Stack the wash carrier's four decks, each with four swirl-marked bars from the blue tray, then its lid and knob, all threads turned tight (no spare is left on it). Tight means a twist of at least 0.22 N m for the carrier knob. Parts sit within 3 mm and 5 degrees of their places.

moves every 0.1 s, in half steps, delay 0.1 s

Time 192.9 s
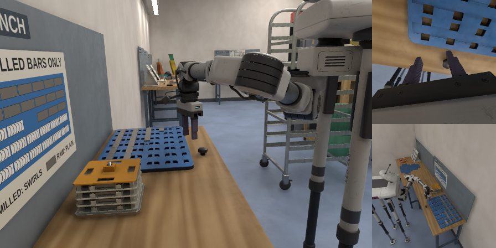C514 R505570484501600499451501587052e542509401

R551528566500490500500
R538526550502492498500
R524524533502494498500
R513514517
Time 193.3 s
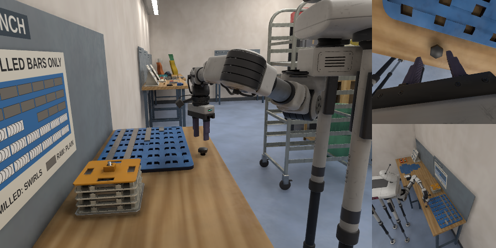C514 R515576497501600500445501583052e534506409

R505504505500498500500
hold
hold
R498512500500514500500
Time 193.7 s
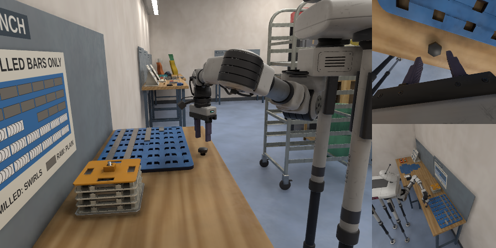C514 R516577498501600500444501583052e533506410

R498522500500526500500
R500526502500530500500
R500524502500530500500
R500524500500532500500
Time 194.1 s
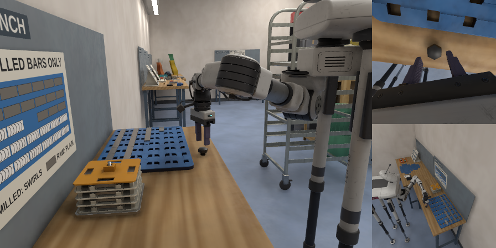C514 R516581498501600499458501591052e532509410

R498526500502530500500
R498536500502518500500
R500544500500506500500
R500530500
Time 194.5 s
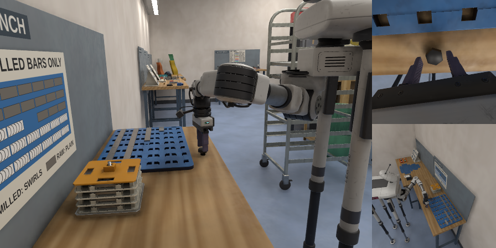C514 R516588498501600500475500597052e530514410

hold
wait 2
R500500500500500500473
hold
hold
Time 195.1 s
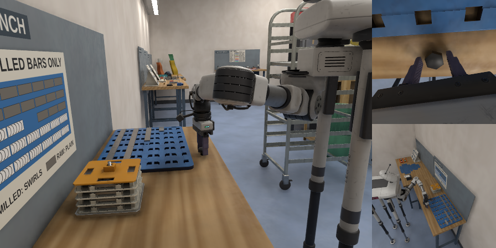C514 R516590498501600500475500597052e529515410

hold
hold
hold
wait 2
R500486500
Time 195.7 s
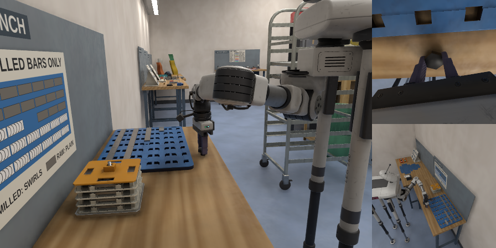C514 R516590498501600500475500597033e529515410

R498472498
R487462483500490500500
R474458467500478500500
R459456448500468500500
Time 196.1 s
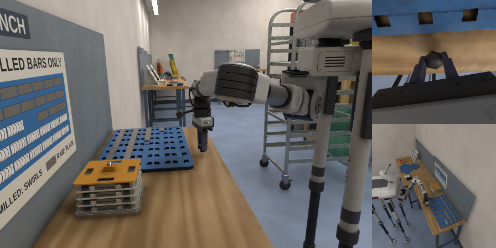C514 R515585497501600500472500596033e531513409

R451460436500464500500e543490463
R445464431498462500500
R444466429498462500500
R444468429500462500500
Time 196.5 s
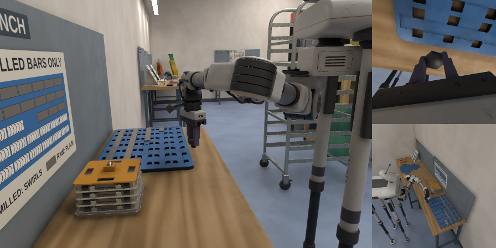C514 R505577485501600500449501586033e540510402

R442470426500464502500
R442472426498464502500
R442474428498462500500
R442474428500462500500
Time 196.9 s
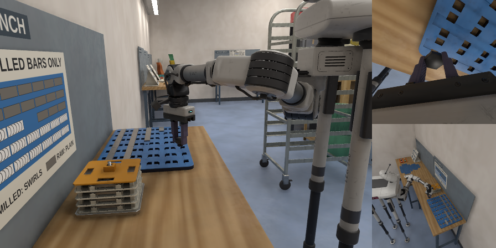C514 R493570470501600500428501570033e547507398

R442474426500462502500
R442476426500462502500
R442478426498462500500
R442478426498464500500e495500503
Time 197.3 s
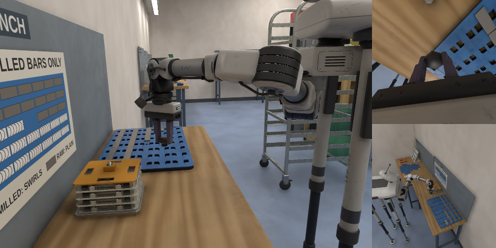C514 R480565454500600500412500547033e550505396

R442478426500464500500
R442480426500462502500
R440482426498462502500
R440484426498462500500
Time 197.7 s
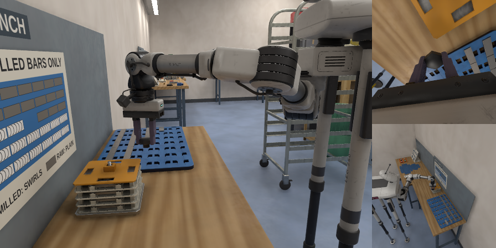C514 R468561439501600500402501521033e548505398

R440484426500462500500
R442488428500464502500
R447492433498468502500
R457502447498474500500
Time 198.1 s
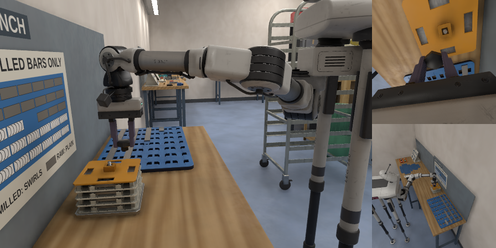C514 R456557423501600500400501494033e543506401

R470508464500474500500
R483508483500452502500
R495504493498426502500
R500500500498412500500
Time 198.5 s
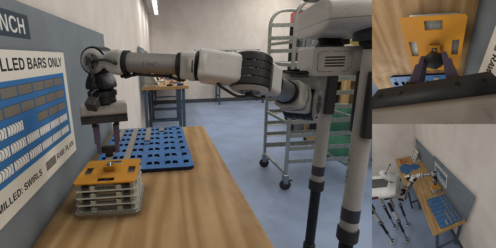C514 R449558415501600499405500469033e538507405

R500500502500414500500
R500500502500446500500
R500500500500480500500
hold
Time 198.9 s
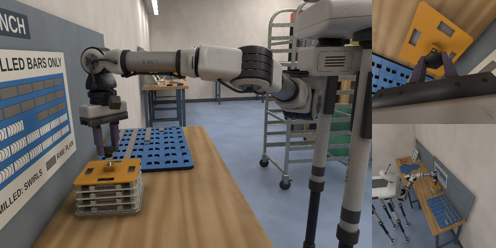C514 R449558415500600499435499424033e538505405

R500500500
R500500500500498500500
R500504500500486500500
R498508500502476500500
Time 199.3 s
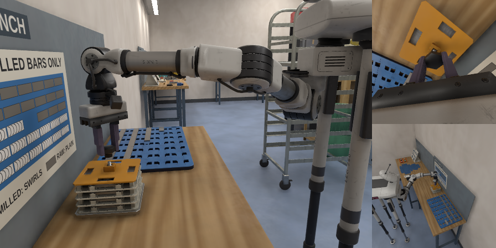C514 R449558415500600499436499423033e538505406

R498510500502470500500
R500512500500470500500
R500512500500480500500
R500510500
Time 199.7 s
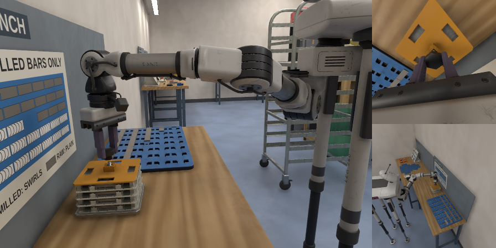C514 R449560415500600499453499412033e538505405

R500510500
R500508500
R500508500
R500510500
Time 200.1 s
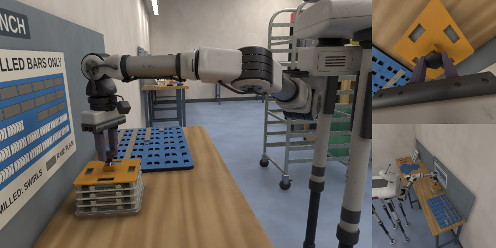C514 R449561415500600499456499410033e538506405

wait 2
R500510500500522500500
R500508500498560500500
R500506498498588500500
R500504498500598500500
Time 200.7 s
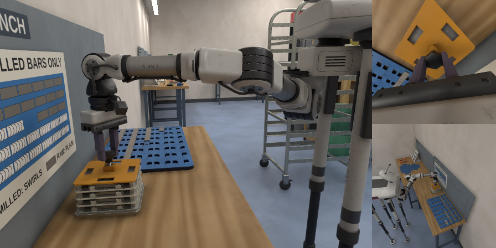C514 R449561415500600499440499420033e538506405

R500504498500600500500
R500504498500602500500
R500502500500602500500
R498500500500600500500
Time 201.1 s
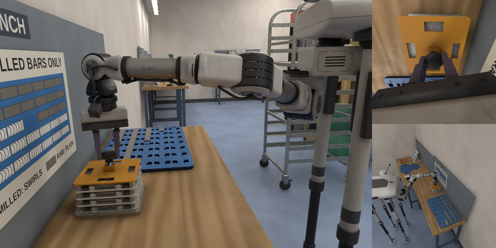C514 R449562415500600499402500479033e538509404

R498500502500598502500
R500504500500598502500
R500504500500598500500
R498504500500598500500
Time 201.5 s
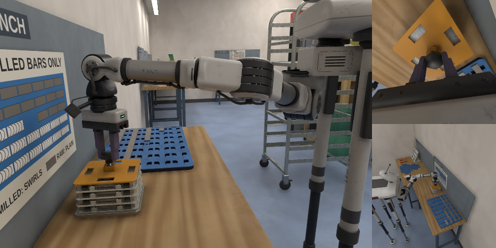C514 R449562415500600499413501548033e538511403

R500502500500600500500
R500502500500600502500
R500502500500598502500
R500504500500598500500
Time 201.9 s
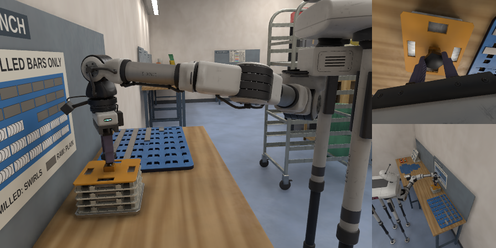C514 R449563415500600499466501594033e537514402

R500504498500598500500
R500502498500600502500
R500502498500600502500
R500504498500598502500
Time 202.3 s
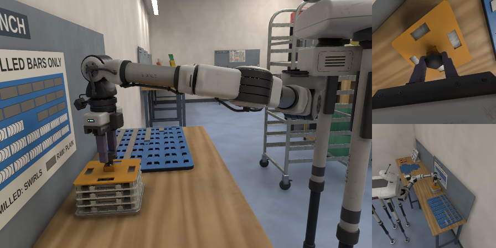C514 R449563415500600499536501593033e537516402

R500504498500598502500
R501504496500598502500
R499504496500598502500
R499502496500598502500
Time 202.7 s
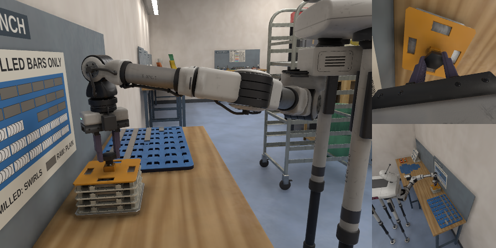C514 R449563415500600499588500547033e537517402

R499504496500598502500
R499504496500600502500
R499502496500600502500
R499502496500598502500
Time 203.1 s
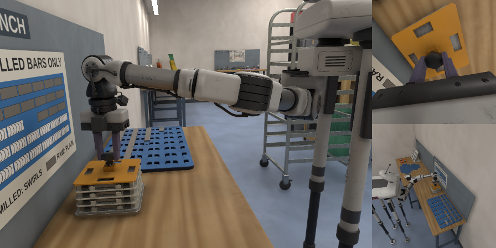C514 R449563415501600499597499477033e537519402

R499504496500598502500
R497504495500598502500
R497504495500598502500
R497504495500598502500
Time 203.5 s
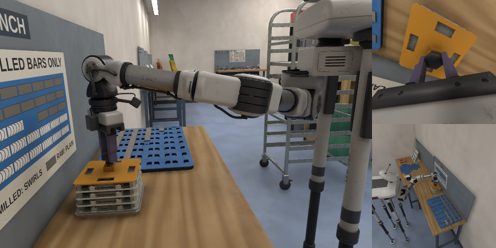C514 R449563415501600499559499419033e536520401

R497504495500584502500
R496504497500548502500
hold
hold
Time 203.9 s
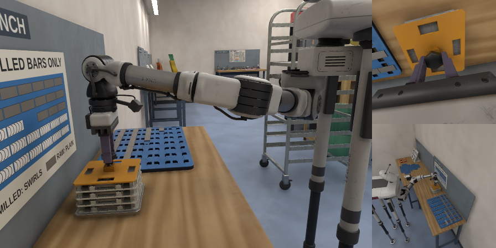C514 R449563415501600499506499400033e536520401

R500502500500500500500
hold
hold
hold
R500500500500500500500
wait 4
R500500500500500500512
hold
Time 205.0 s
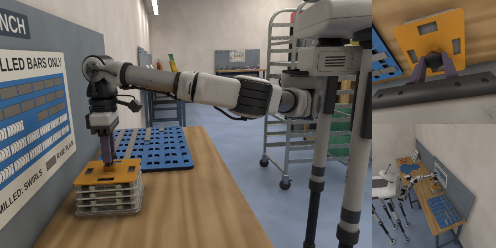C514 R449563415501600499505499400033e537520401

hold
hold
hold
hold
R500502500500478500500
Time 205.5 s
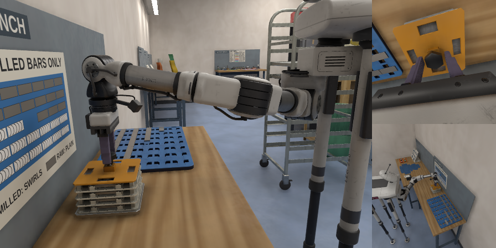C514 R449563415501600499505499400045e537520401

R498502498500436502500
R498502498500402502500
R498502498502390500500
R500502500502388500500
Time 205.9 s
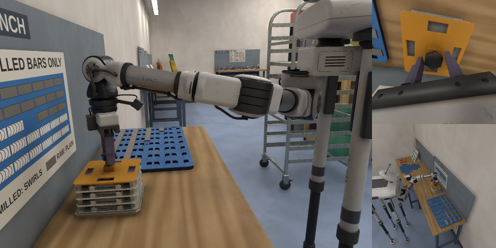C514 R449563415500600499552499415045e537520401

R500500500500388500500
R500500500500390500500
R500500500502390500500
R500500500502388500500
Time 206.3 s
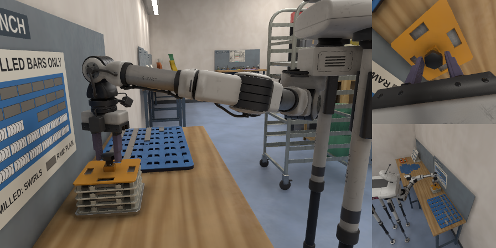C514 R449563415500600499598500478045e537519401

R500500500500388500500
R500500502500388500500
R500500502502390500500
R500500500502390500500
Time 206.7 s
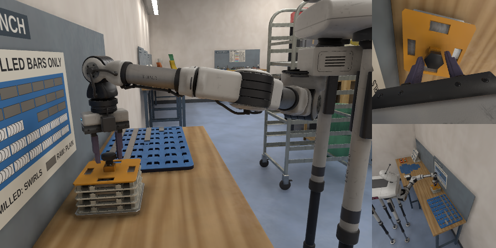C514 R449563415500600499583501556045e537517401

R500500498500388500500
R500500500500388500500
R500500500500388500500
R500500500502390500500
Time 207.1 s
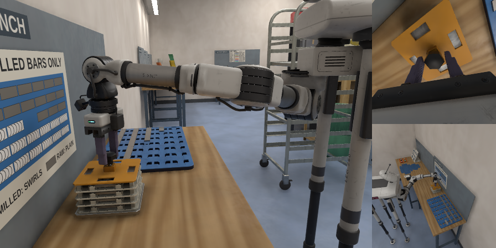C514 R449563415500600499517501598045e538515402

R500500500502390500500
R500500500500388500500
R500500500500388500500
R500500502500390500500
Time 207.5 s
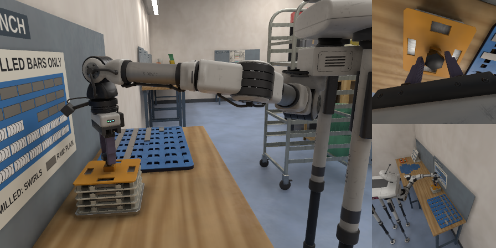C514 R449563415500600499441501581045e538513402

R500500500500390498500
R500498502502388500500
R500500500500388500500
R500500500500388500500e502494502
